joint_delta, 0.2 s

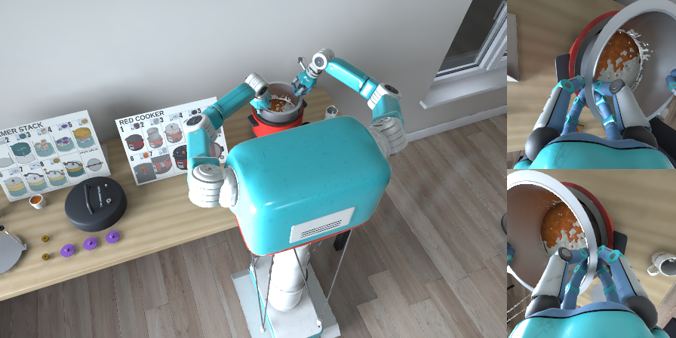R joints 53 45 -40 78 -106 76 -22, 585 -243 225, 23 35 -91, -53 -74 -42, 4, tips 0 -9 122, 9 0 124, 0 8 123, -9 0 123. L joints 72 9 -59 68 -128 76 35, 547 -65 228, 34 -23 -91, 77 -49 41, 5, tips 0 8 122, 10 0 123, 0 -11 123, -7 0 122. Torso joints 573. Base. Camera -543 343 1356, 56 -19 -80, -33 -94 -1

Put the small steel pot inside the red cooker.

R485488494485494474487496t497521485i480496488m494466467r535496466 L481496486494486471501495t497483488i483494490m495537464r532492469 B500500500
